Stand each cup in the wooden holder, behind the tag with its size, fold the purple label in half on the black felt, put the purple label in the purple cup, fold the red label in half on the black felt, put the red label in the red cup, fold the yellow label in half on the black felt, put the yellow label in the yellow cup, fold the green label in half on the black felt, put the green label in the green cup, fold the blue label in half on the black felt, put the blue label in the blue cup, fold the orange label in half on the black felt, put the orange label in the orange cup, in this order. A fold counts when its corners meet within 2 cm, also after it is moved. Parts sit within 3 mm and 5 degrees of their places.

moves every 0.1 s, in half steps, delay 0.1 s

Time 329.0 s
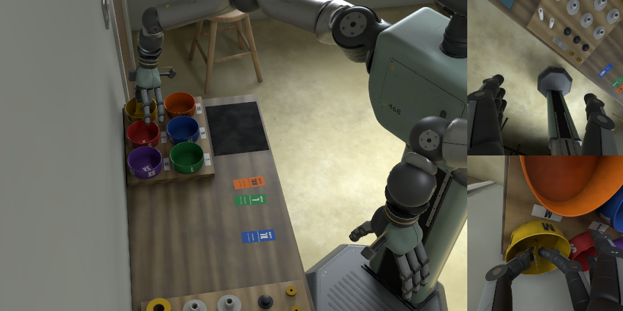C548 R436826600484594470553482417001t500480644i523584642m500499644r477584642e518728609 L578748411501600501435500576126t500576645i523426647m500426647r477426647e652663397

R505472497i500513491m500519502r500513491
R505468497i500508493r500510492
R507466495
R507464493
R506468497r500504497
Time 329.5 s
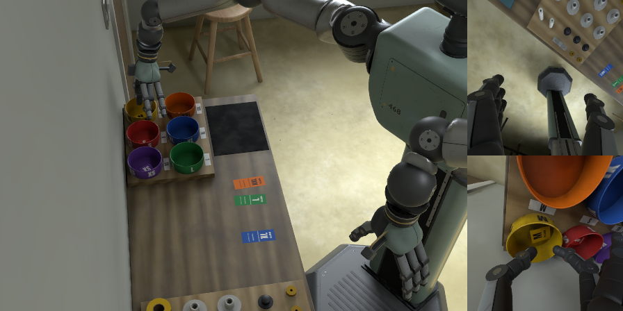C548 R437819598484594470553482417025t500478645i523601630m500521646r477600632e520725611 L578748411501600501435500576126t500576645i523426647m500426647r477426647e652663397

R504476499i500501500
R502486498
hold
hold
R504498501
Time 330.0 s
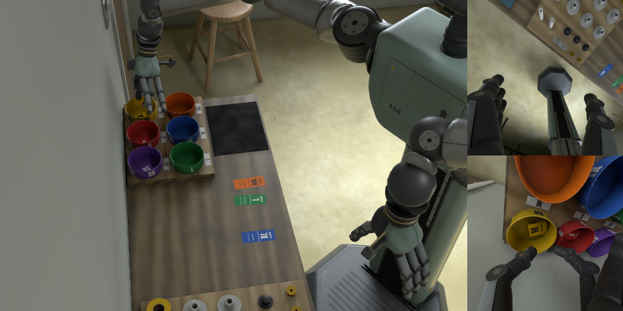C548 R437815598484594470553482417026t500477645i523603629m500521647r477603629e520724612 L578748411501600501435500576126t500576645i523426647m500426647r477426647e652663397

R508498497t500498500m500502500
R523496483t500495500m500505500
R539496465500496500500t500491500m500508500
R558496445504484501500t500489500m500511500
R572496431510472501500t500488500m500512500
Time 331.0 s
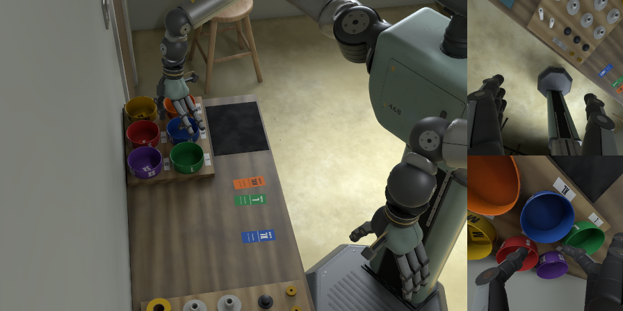C548 R465815571493597477579491440057t500462645i523603629m500537647r477603629e530717621 L578748411501600501435500576126t500576645i523426647m500426647r477426647e652663397

R581498422512464502500
R580498420510464501500
R579500424510466499500
R579504424512466500500
R577510424512466500500
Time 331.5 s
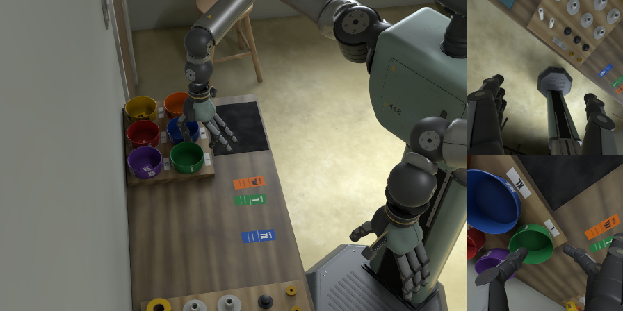C548 R486815550498599486595497469058t500461645i523603629m500537647r477603629e526720617 L578748411501600501435500576126t500576645i523426647m500426647r477426647e652663397

R577518424512464500500
R577526426512466500500
R577530424510466499500
R575532428510468499500
R574538430508474501500e449548414
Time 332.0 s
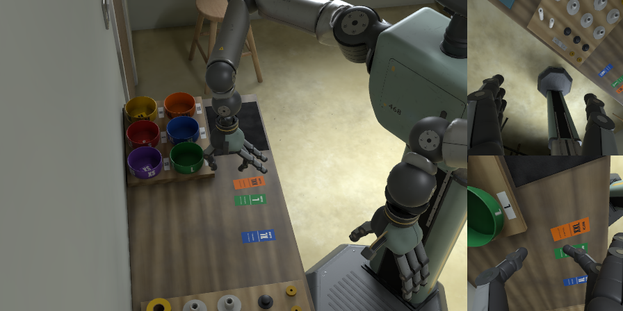C548 R504822532501600496600499497058t500461645i523603629m500537647r477603629e515729606 L578748411501600501435500576126t500576645i523426647m500426647r477426647e652663397

R568542435506482501500e453532415
R551538451e465516431
R535530468e478510453
R518516486e489502476
Re497502492
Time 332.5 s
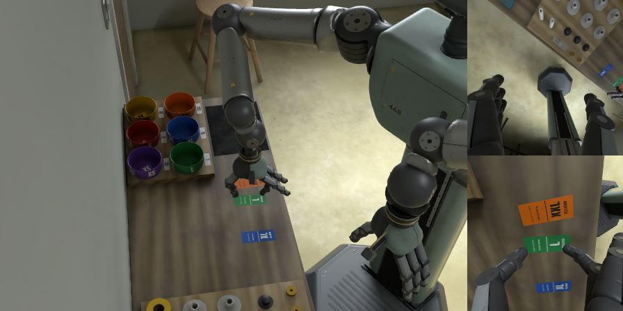C548 R518832519501600500600499509058t500461645i523603629m500537647r477603629e505736587 L578749411501600501435500576126t500576645i523426647m500426647r477426647e652663397

hold
R502500502
R502500500
R504502499500498500500
R506506499
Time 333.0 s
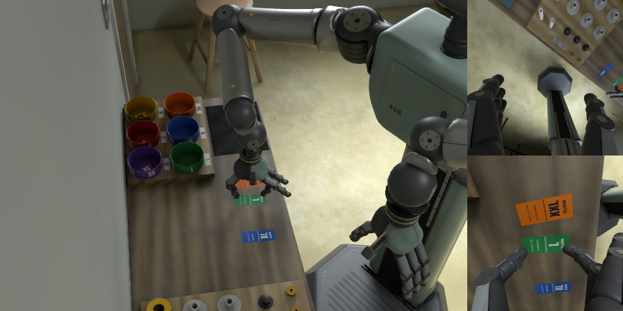C548 R518832519501600500600499509058t500461645i523603629m500537647r477603629e505737586 L578748411500600501435500576126t500576645i523426647m500426647r477426647e652663397

R508508501500498500500
R506510501
R504510501
R502510500
R502510500
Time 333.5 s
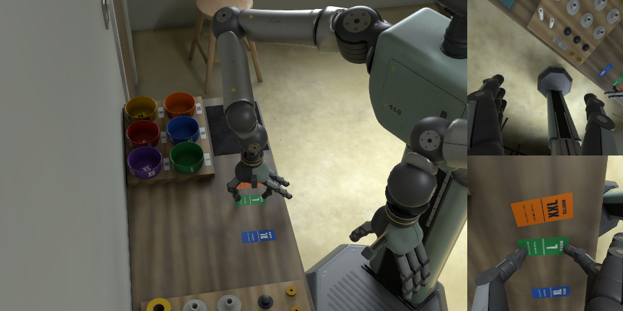C548 R519835519501600500600499510058t500461645i523603629m500537647r477603629e505738586 L578748411500600501435500576126t500576645i523426647m500426647r477426647e652663397

R502510500
R502498500t500499500
hold
hold
hold
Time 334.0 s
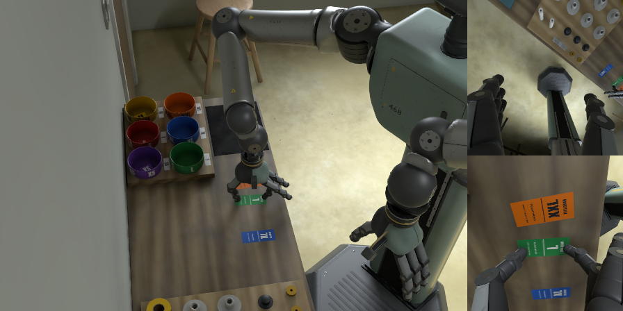C548 R519835519501600500600499510058t500461645i523603629m500538646r477603629e505738585 L578749411501600501435500576126t500576645i523426647m500426647r477426647e652663397

hold
hold
R502502502
hold
R502504500
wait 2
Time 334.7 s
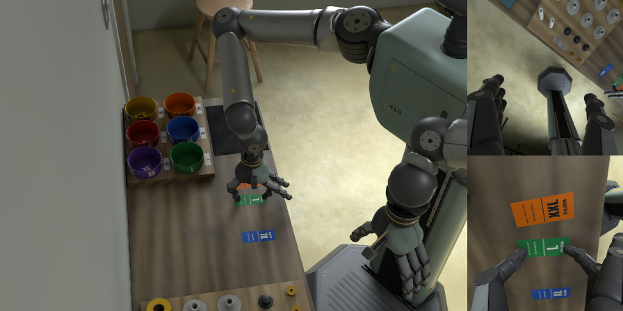C548 R519835519501600500600499510059t500461645i523603629m500537646r477603629e505738586 L578748411500600501435500576126t500576645i523426647m500426647r477426647e652663397

R501504504t500503500m500497500
R501504506t500505500m500495500
hold
Rt500505500m500495500
Rt500505500m500496500
Rm500496500
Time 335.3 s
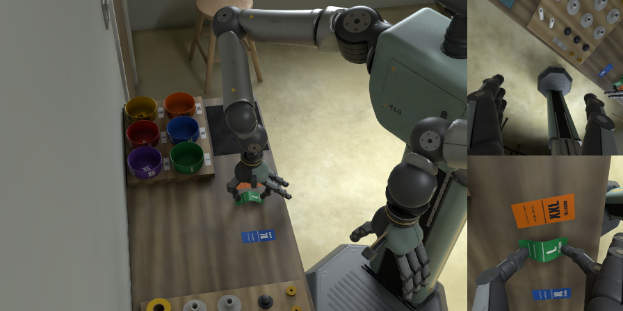C548 R519836519501600500600500510050t500464645i523603629m500532646r477603629e505738586 L578749411500600501435500576126t500576645i523426647m500426647r477426647e652663397

Rt500505500m500496500
Rm500496500
Rt500505500m500496500
Rt500505500m500496501
Rm500496501
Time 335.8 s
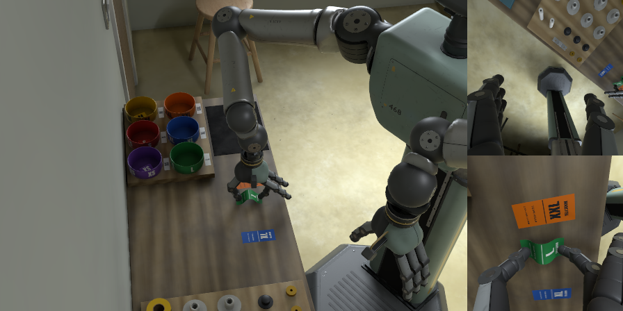C548 R518835519500600500600500510043t500467645i523603629m500528646r477603629e505738586 L578748411500600501435500576126t500576645i523426647m500426647r477426647e652663397

Rt500505500m500496500
Rt500505500m500495500
R502502502t500505500
R504498503t500505500m500496500
R504492503t500505500m500496500
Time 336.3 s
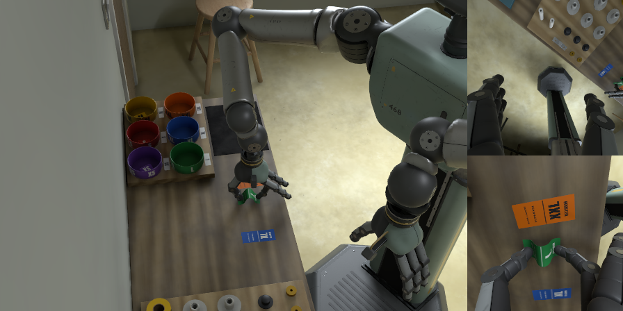C548 R519835519501600500600499510032t500472645i523603629m500521646r477603629e505738586 L578749411500600501435500576126t500576645i523426647m500426647r477426647e652663397

R504488501t500505500m500496500
R502486500t500505500m500496500
R502490500t500505500m500496500
Rt500505500m500496500
Rt500505500m500496500
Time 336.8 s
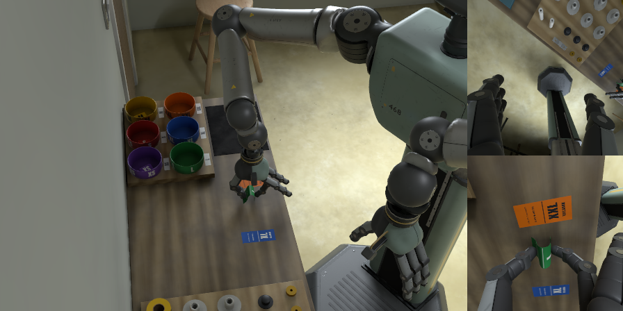C548 R519833520501600500600499510019t500479645i523603629m500516646r477603629e505737587 L578748411500600501435500576126t500576645i523426647m500426647r477426647e652663397

Rt500505500m500496500
Rt500505500m500496500
Rt500505500m500496500
Rt500505500m500496500
Rt500505500m500496500
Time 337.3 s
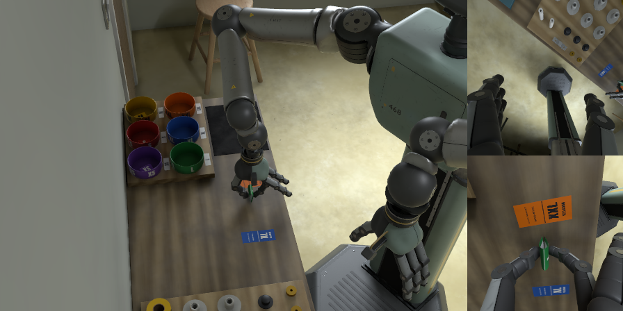C548 R519833520501600500600499510007t500486645i523603629m500510646r477603629e505737587 L578748411500600501435500576126t500576645i523426647m500426647r477426647e652663397

R502498500t500505500m500496500
Rt500505500m500495500
Rt500505500m500495500
Rt500505500m500495500
Rt500506499m500493499
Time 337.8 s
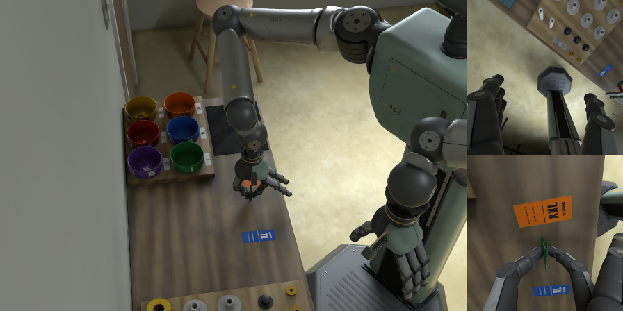C548 R519833520501600500600499510000t500490646i523603629m500507648r477603629e505737587 L578748411500600501435500576126t500576645i523426647m500426647r477426647e652663397

R500500500t500503499m500496498
Rt500507497i500499501m500490495r500498502
Rt500510496i500496503m500485493r500494505
Rt500512495i500493506m500482492r500494505
Ri500494505r500494505
R503488505i500494505r500494505
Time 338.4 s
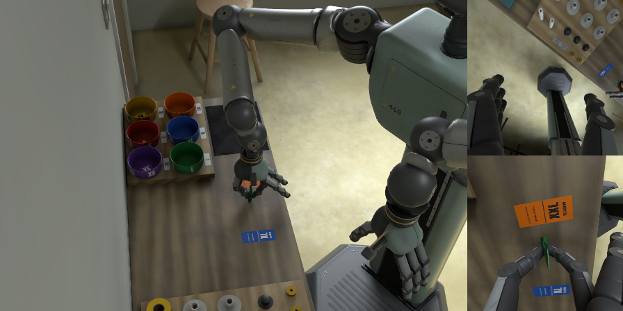C548 R518833519501600500600499510000t500491646i523598633m500507648r477598633e505737587 L578748411500600501435500576126t500576645i523426647m500426647r477426647e652663397

R503468510i500494505r500494505
R504462533i500494504r500493505e508464527
R505476567
R505490592i500496502
R508498604i500495503r500496502
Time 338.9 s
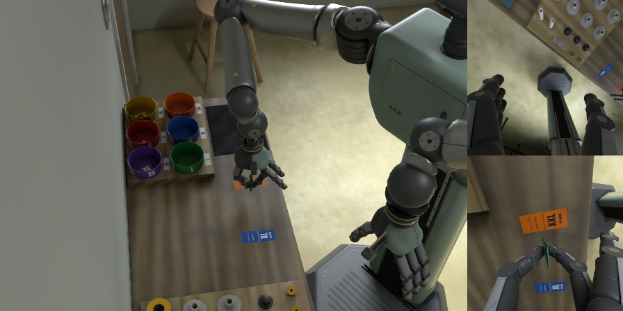C548 R519827527501600500600499510000t500491646i523590639m500507648r477590639e508731595 L578749411501600501435500576126t500576645i523426647m500426647r477426647e652663397

R506498604501500496500i500494503r500496502
R506500602503498492500i500494503r500496502
R504500602504498486500r500495502
R504500602503496480500i500495502r500495502
R504500602503496476500r500495502
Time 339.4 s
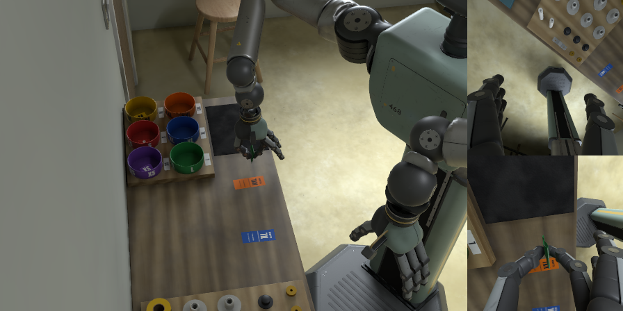C548 R520827555507600501599493510000t500491646i523582643m500507648r477584643e526722618 L578748411500600501435500576126t500576645i523426647m500426647r477426647e652663397

R502500601504496474500i500496502r500496502
R502500601504496472500i500498501
R504502600504496474500
R503504595503496476500
R502506587505496478500
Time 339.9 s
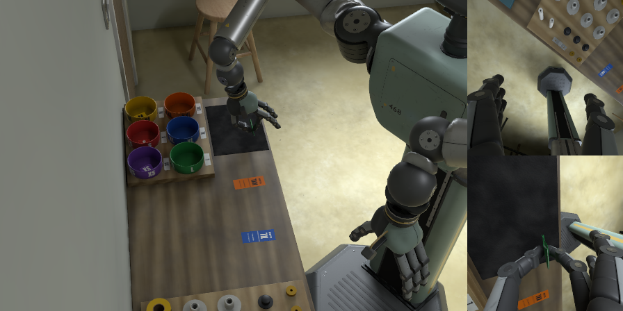C548 R521828585533594505593467514000t500491646i523578645m500507648r477578645e537716625 L578748411500600501435500576126t500576645i523426647m500426647r477426647e652663397

R495512564504498484500
R487520535
R486522512
R486516502
R492510499500500500500
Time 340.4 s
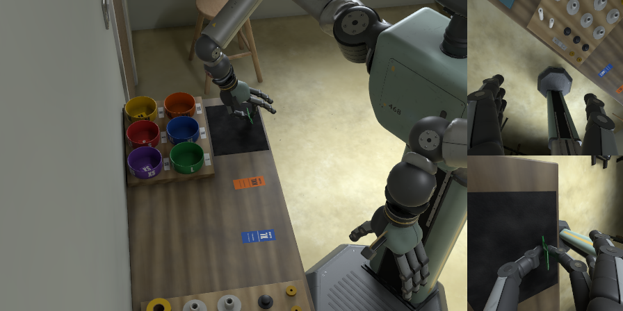C548 R518832597541591507590458514000t500491646i523578645m500507648r477578645e533718623 L578748411501600501435500576126t500576645i523426647m500426647r477426647e652663397

R498502498
hold
hold
hold
R506500501t500508496i500502499m500486493r500503499
R508500501500500502500t500494499i500512494m500502498r500512494
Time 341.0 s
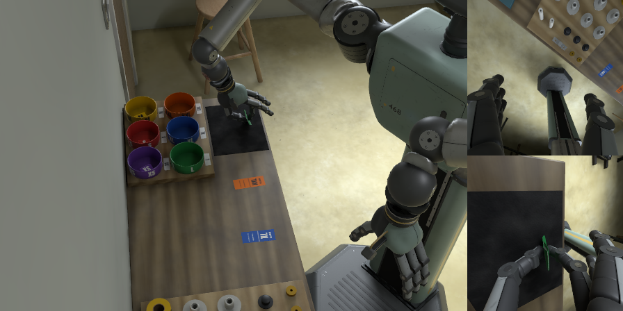C548 R517833597542591507590458514000t500491646i523578645m500507648r477577645e532718622 L578748411500600501435500576126t500576645i523426647m500426647r477426647e652663397

R510498501t500482499i500519489m500520499r500514492
R508496501t500475499i500518488m500527499r500520486
R506496501t500475500i500513491r500515488
R504498501500498502500t500475500i500509493r500510492
R500500498499498510500t500477500i500505496
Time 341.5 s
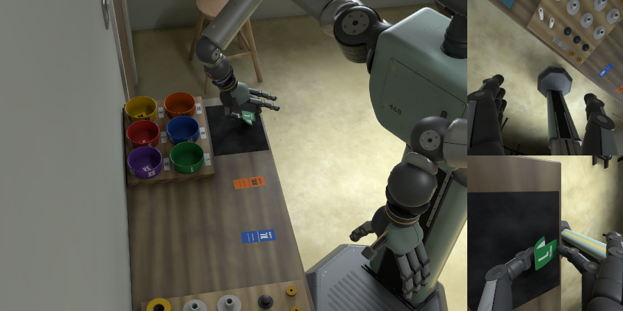C548 R519833597541591507590458514034t500477643i523598633m500529647r477598633e533717623 L579748411500600501435500576126t500576645i523426647m500426647r477426647e652663397

R496502497498500518500t500478500
R490504499497500520500t500479501
R486504498495500520500t500482501
R478502495495500520500e524498513
R475502494497500520500t500488502e522498513
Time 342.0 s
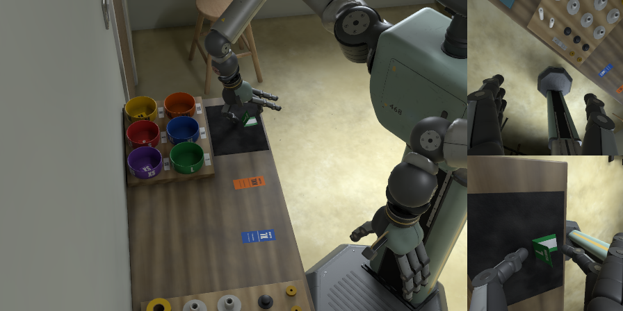C548 R517832597526596505595473516057t500459643i523603629m500534647r477602629e541713628 L579748411500600501435500576126t500576645i523426647m500426647r477426647e651663397

R473502494497500520500t500493502
R476502497498500518500t500498502
R484500496495500520500t500502501
R492498497495502520500t500505501
R498498500498500514500t500510500
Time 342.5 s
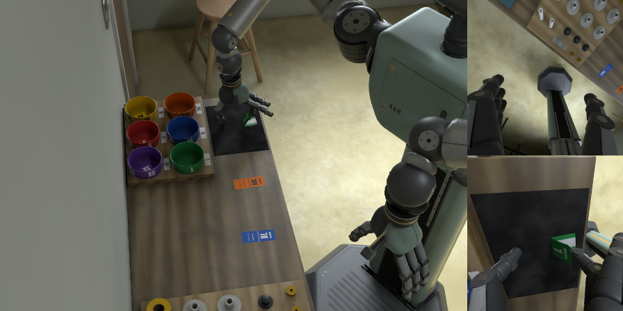C548 R510833596508600501598492516064t500452645i523603629m500534647r477602629e547711631 L578749411501600501435500576126t500576645i523426647m500426647r477426647e652663397

R502498500t500511500
R502498498500500500500
hold
hold
R522492503500498500500t500502499m500498500
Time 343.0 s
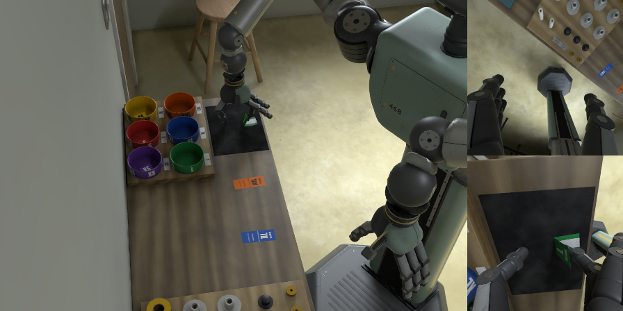C548 R509833595505600501599495516053t500463645i523603629m500534647r477602629e547711631 L578748411501600501435500576126t500576645i523426647m500426647r477426647e651663397

R540486505500496498500t500505499m500495500
R551482509500496498500t500506500
R552486507500496498500t500505500m500495500
R543500508501496496500t500505500m500495500
R531514506501496496500t500501500m500499500
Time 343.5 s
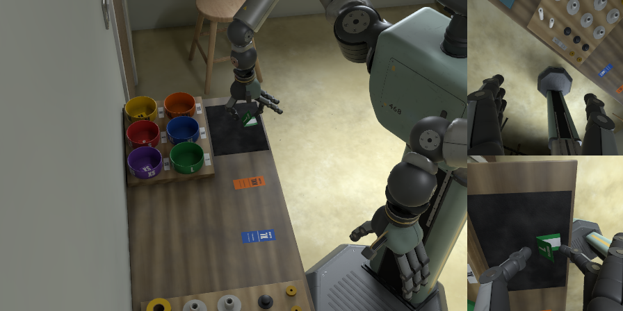C548 R519830597506600501598494519043t500468645i523603629m500530647r477602629e554707633 L578748411500600501435500576126t500576645i523426647m500426647r477426647e652663397

R516518502t500504499i500499501m500494499r500499502
R504516501t500501500i500499500m500499500r500501500
R500512500t500501500m500498500e492510499
R502508500t500504499i500499500m500494499r500499501e500510502
R504506501t500507499i500498501m500489497r500495504
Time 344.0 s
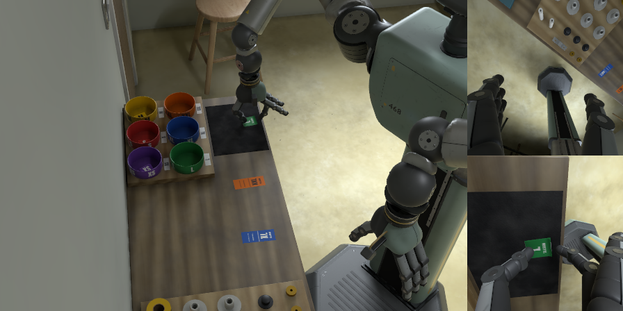C548 R522834598508600502598492521035t500472644i523600632m500525646r477602629e553708633 L578748411501600501435500576126t500576645i523426647m500426647r477426647e651663397

Rt500508499i500496503m500488497r500494505
R504498501t500499501i500503497m500505501r500501499
R506490501t500497502i500506495
R502484500t500495502
R500484500t500498501m500504501r500502498
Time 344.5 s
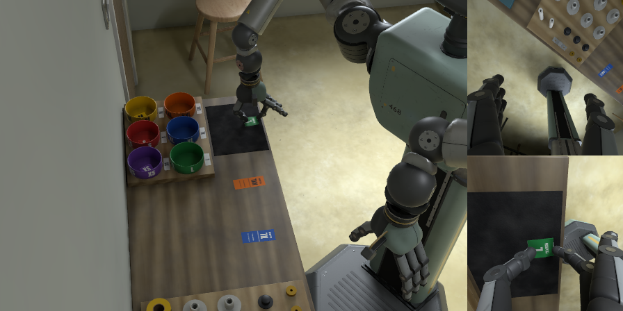C548 R522834598508600502598492520028t500475644i523594636m500521646r477601631e554708633 L578749411501600501435500576126t500576645i523426647m500426647r477426647e651663397

R502490498t500499500i500504497
R502494498
Ri500504497
Ri500504496
hold
